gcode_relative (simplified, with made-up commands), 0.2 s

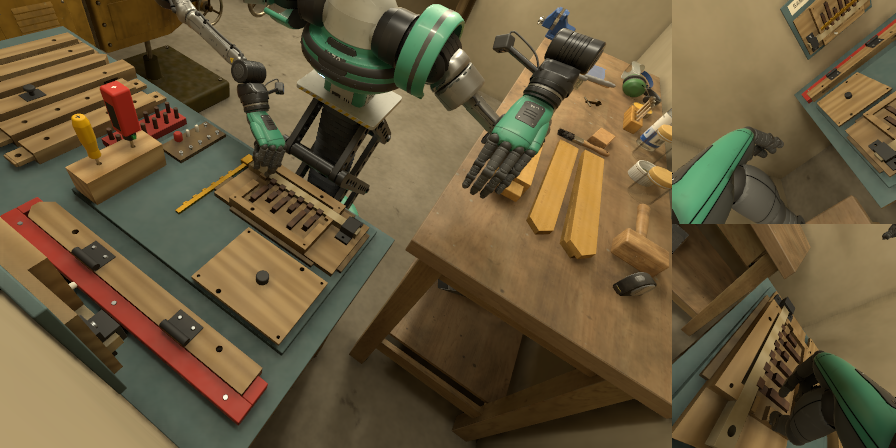R 391 7 889, 34 0 -94, 8 100 2, 10, tips 15 29 125, 15 64 125, 6 44 71, -10 41 62, -21 39 58. L 314 441 1141, 0 0 -100, -100 1 0, 96, tips 15 12 123, 21 -106 124, 4 -106 125, -13 -107 122, -28 -104 102. Base. Camera 907 410 1515, -61 -20 -77, -54 82 21

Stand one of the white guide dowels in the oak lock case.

T1 G91 G1 X-5.5 Y-42.7 Z0.5 A0.4 B3.3 C-1.8 S9.1
T1 M100 (ring) 0.1 -0.4 1.3
